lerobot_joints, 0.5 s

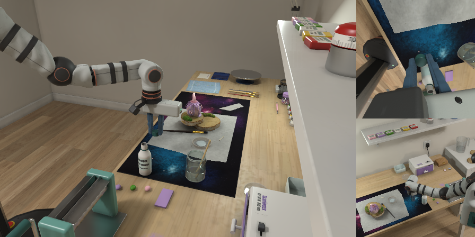R joints 38 4 54 3 -92 -47, 515 -259 111, 0 0 -100, 70 -71 0, 24. Torso joints 859. Camera 189 -1035 585, 43 78 -45, 88 -47 2
{"j1.pos": 38.3, "j2.pos": 4.3, "j3.pos": 53.5, "j4.pos": 3.1, "j5.pos": -91.8, "j6.pos": -47.3, "grip.pos": 26, "t1.pos": 859.0}

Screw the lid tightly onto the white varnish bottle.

{"j1.pos": 38.5, "j2.pos": 4.2, "j3.pos": 51.5, "j4.pos": 3.1, "j5.pos": -90.0, "j6.pos": -47.4, "grip.pos": 0, "t1.pos": 889.2}
